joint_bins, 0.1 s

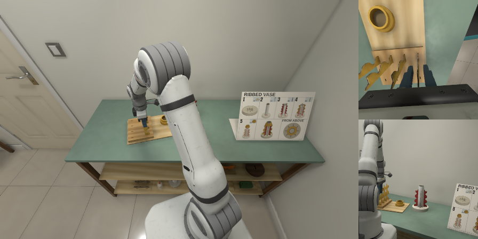R joints -15 32 101 0 46 -71, 582 142 935, 1 1 -100, -100 7 -1, 24. Torso joints 492. Camera 1 125 1525, 66 -22 -71, -31 -95 0

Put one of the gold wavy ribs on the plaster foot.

128 128 128 128 128 128 0 128
